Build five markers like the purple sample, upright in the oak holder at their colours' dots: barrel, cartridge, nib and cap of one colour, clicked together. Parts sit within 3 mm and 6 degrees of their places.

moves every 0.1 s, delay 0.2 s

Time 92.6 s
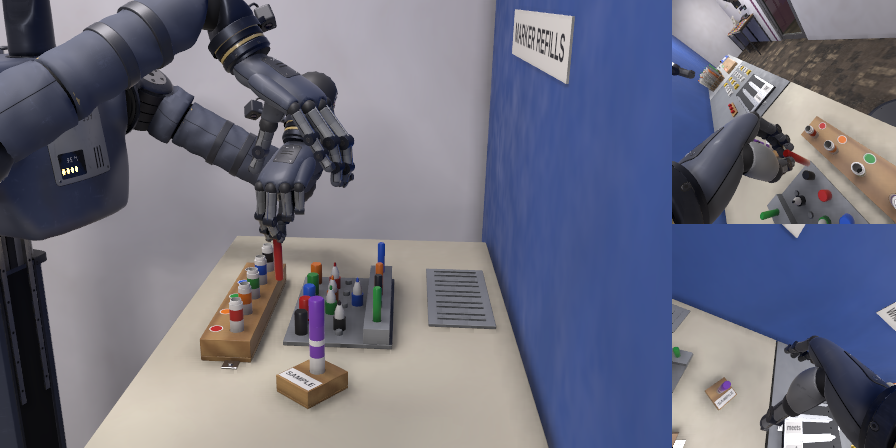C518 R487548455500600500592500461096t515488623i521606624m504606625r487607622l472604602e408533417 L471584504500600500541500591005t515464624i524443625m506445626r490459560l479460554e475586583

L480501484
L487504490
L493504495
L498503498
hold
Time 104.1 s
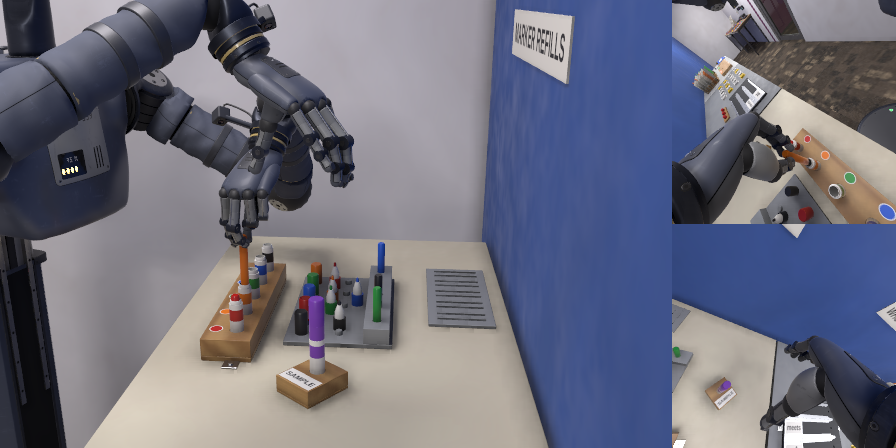C518 R487548455500600500592500461096t515488623i521606624m504606625r487607622l472604602e408533417 L461587509500600501541499591006t515465624i524444626m506444625r490458559l479460554e473589590

hold
hold
L499499502
L499499503
L499501502
L499504501
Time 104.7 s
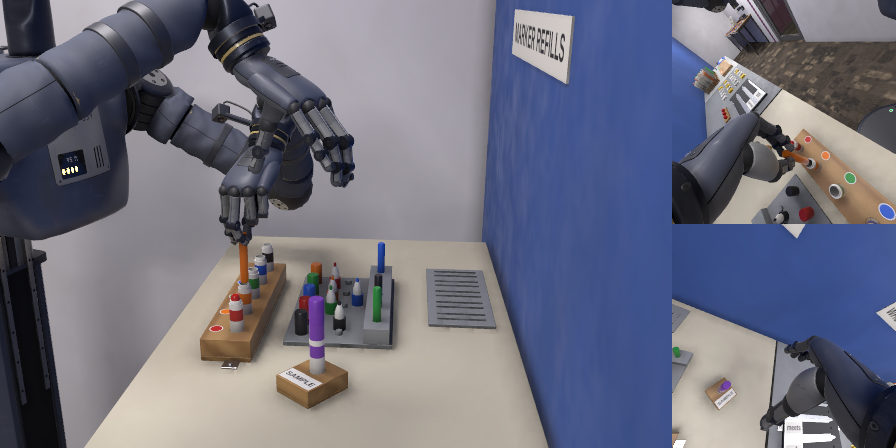C518 R487548455500600500592500461096t515488623i521606624m504606625r487607622l472604602e408533417 L461586509500600501541499591006t515465624i524444626m506444625r490458559l479460554e474589590

L500506500
L500506500
hold
Lt499493498m500502499
hold
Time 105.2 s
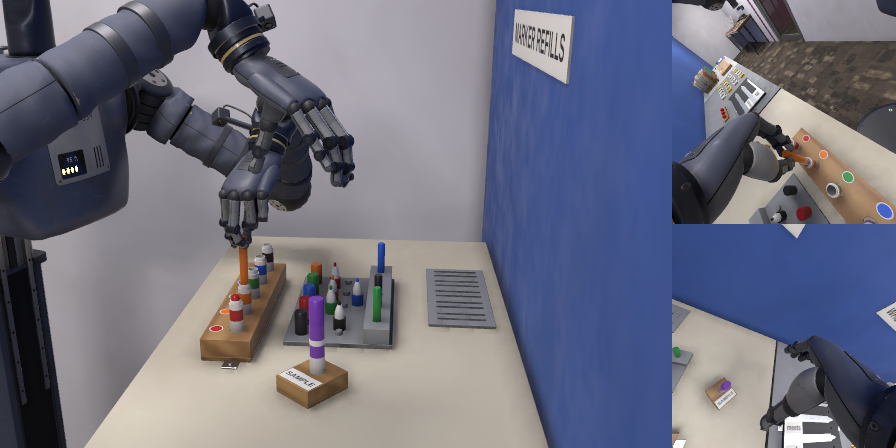C518 R487548455500600500592500461096t515488623i521606624m504606625r487607622l472604602e408533417 L461589510500600501541499591006t515465624i524444626m506444625r490458559l479460554e473590591

hold
L500505500
L500512500
L500521501
L500527502499500499500
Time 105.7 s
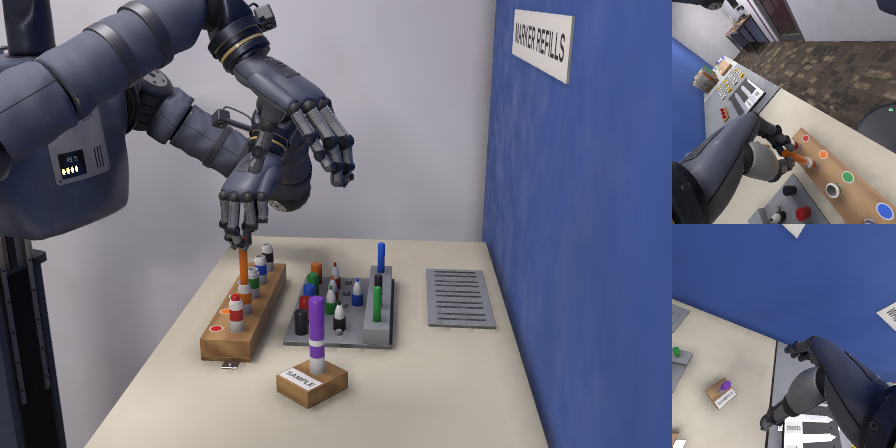C518 R487548455500600500592500461096t515488623i521606624m504606625r487607622l472604602e408533417 L461590510500600501541499591005t515464624i524444626m507443625r490458559l479460554e472591592

L499527502
L499523501499500499500t500496499
L500516500t500499500i500501500m500501500
L500509500t500501500i500499500m500499500
L500504500t500502500i500498500m500498500
